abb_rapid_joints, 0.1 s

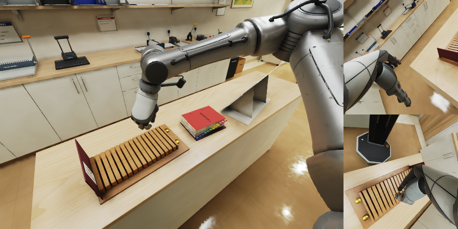R joints 107 51 -89 119 112 -59 -61, 550 -40 231, 46 -12 -88, -67 61 -43, 0, tips 17 39 134, 17 62 135, 7 47 80, -11 44 71. L joints 0 84 45 129 91 -99 35, 429 500 378, 0 0 -100, -100 -1 0, 104, tips 9 10 133, 25 -112 135, 6 -113 135, -11 -113 131. Torso joints 736. Base. Head -14 38. Camera 138 -19 587, 76 -19 -62, -24 -97 0
T_ROB_R: MoveAbsJ [106.9,51.4,-89.0,118.8,112.5,-59.5,-60.8], vmax, fine, tool0;
T_ROB_R: g_MoveTo 0.0;
T_ROB_R: Set_thumb [16.7,39.1,134.1];
T_ROB_R: Set_index [17.3,62.1,135.5];
T_ROB_R: Set_middle [6.7,47.0,80.2];
T_ROB_R: Set_ring [-10.7,43.9,70.9];
T_ROB_L: MoveAbsJ [-0.2,84.3,45.2,128.9,91.3,-99.1,35.4], vmax, fine, tool0;
T_ROB_L: g_MoveTo 103.7;
T_ROB_L: Set_thumb [8.8,10.0,133.1];
T_ROB_L: Set_index [24.9,-112.4,134.9];
T_ROB_L: Set_middle [6.5,-112.6,135.3];
T_ROB_L: Set_ring [-11.3,-113.2,131.3];
Set_torso [735.7];
Set_base [0.0,0.0,0.0];
Set_head [-13.9,37.9];

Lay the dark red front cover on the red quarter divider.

T_ROB_R: MoveAbsJ [106.4,43.7,-86.4,111.0,119.2,-56.5,-52.5], vmax, fine, tool0;
T_ROB_R: Set_thumb [16.8,39.1,134.1];
T_ROB_R: Set_middle [6.7,47.1,80.3];
T_ROB_R: Set_ring [-10.7,43.9,71.0];
T_ROB_L: MoveAbsJ [-0.1,84.3,45.3,128.9,91.4,-99.1,35.5], vmax, fine, tool0;
Set_base [0.1,0.0,0.0];
